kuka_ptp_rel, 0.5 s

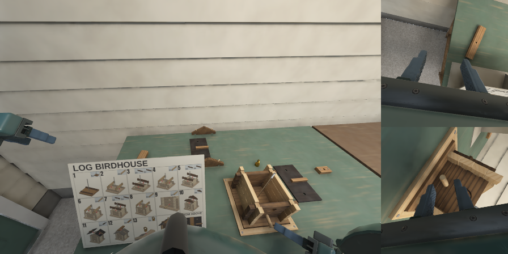R joints 36 97 -121 121 67 43 33, 213 -320 61, 71 52 -47, 0 68 74, 35. L joints 105 91 -88 117 -95 80 26, 428 423 328, 47 -1 -88, -2 -100 0, 63. Torso joints 501. Base. Head -5 38. Camera 115 -8 592, 78 -7 -62, -9 -100 0

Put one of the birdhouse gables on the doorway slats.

R: PTP_REL {A1 -1.69, A2 9.32, A3 2.26, A4 -5.03, A5 -19.97, A6 16.01, A7 -2.35}
